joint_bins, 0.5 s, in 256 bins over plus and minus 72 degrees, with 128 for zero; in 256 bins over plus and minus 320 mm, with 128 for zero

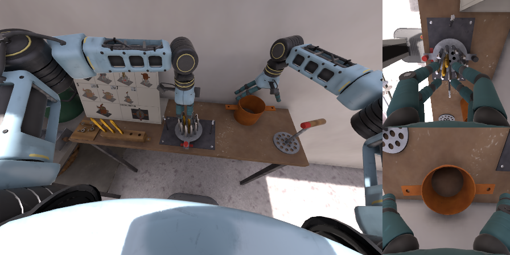R joints 92 35 -95 64 93 -86 -64, 594 -245 935, 1 0 -100, -7 100 0, 112, tips 19 -91 115, 19 94 113, -19 94 113, -19 -93 114. L joints 103 29 -101 102 101 -84 -109, 441 66 971, -2 0 -100, 100 0 -2, 22, tips 18 18 131, 19 -20 131, -19 -17 131, -19 17 131. Torso joints 682. Base. Head 7 57. Camera 124 6 1368, 53 7 -84, 12 -99 0

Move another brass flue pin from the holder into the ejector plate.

128 128 128 128 128 128 128 255 128 128 128 128 128 128 128 128 128 128 128 128 132 175 122 155 121 124 109 50 128 128 128 128 128 128 128 128 128 128 128 128 128 128 128 128 128 128
